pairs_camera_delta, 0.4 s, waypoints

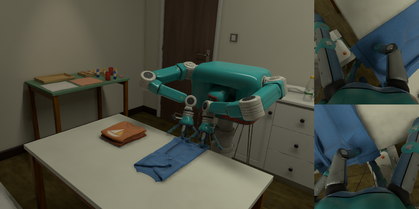R 152 192 1438, -20 98 -6, 35 12 93, 27, tips 0 -23 124, 97 0 108, 0 17 123, -96 0 109. L 248 224 1353, -20 98 -6, -36 -13 -93, 30, tips 0 24 124, 93 0 111, 0 -19 123, -94 0 110. Base. Camera 655, 3 -94 -33

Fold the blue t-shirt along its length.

R: position x=-1 y=+1 z=-1 rotation rx=-0.2 ry=-0.1 rz=+0.2 grip=-23 thumb thumb_x=+0 thumb_y=+13 thumb_z=-5 index index_x=-5 index_y=+0 index_z=+4 middle middle_x=+0 middle_y=-14 middle_z=-7 ring ring_x=+3 ring_y=+0 ring_z=+2 | L: position x=-2 y=+2 z=-4 rotation rx=-0.2 ry=+0.0 rz=-0.1 grip=-30 thumb thumb_x=+0 thumb_y=-17 thumb_z=-7 index index_x=-6 index_y=+0 index_z=+4 middle middle_x=+0 middle_y=+18 middle_z=-10 ring ring_x=+8 ring_y=+0 ring_z=+6 | base forward=+0 left=+0 turn_left=+0.0
